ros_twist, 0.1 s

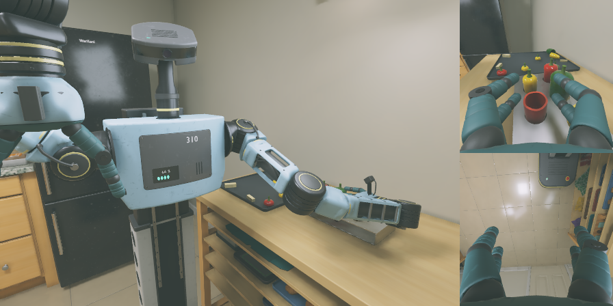R 382 -250 1219, 0 0 -100, 0 100 0, 112, tips 19 -66 131, 19 66 131, -19 66 131, -19 -66 131. L 245 562 970, -98 16 -14, 16 99 -1, 51, tips 19 34 131, 19 -34 131, -19 -34 131, -19 34 131. Base. Camera 717 -216 1330, -82 52 -23, 54 84 -1

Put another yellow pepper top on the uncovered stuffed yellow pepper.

right_twist: {linear: {x: 0.000, y: 0.000, z: 0.000}, angular: {x: 0.00, y: 0.00, z: 0.00}}
right_gripper: {position: 0.112}
right_thumb: {thumb_x: 0.000, thumb_y: 0.000, thumb_z: 0.000}
right_index: {index_x: 0.000, index_y: 0.000, index_z: 0.000}
right_middle: {middle_x: 0.000, middle_y: 0.000, middle_z: 0.000}
right_ring: {ring_x: 0.000, ring_y: 0.000, ring_z: 0.000}
left_twist: {linear: {x: -0.073, y: -0.006, z: 0.050}, angular: {x: -0.03, y: -0.13, z: 0.00}}
left_gripper: {position: 0.028}
left_thumb: {thumb_x: 0.000, thumb_y: -0.034, thumb_z: 0.000}
left_index: {index_x: 0.000, index_y: 0.030, index_z: 0.000}
left_middle: {middle_x: 0.000, middle_y: 0.030, middle_z: 0.000}
left_ring: {ring_x: 0.000, ring_y: -0.033, ring_z: 0.000}
cmd_vel: {linear: {x: 0.000, y: 0.000}, angular: {z: 0.00}}
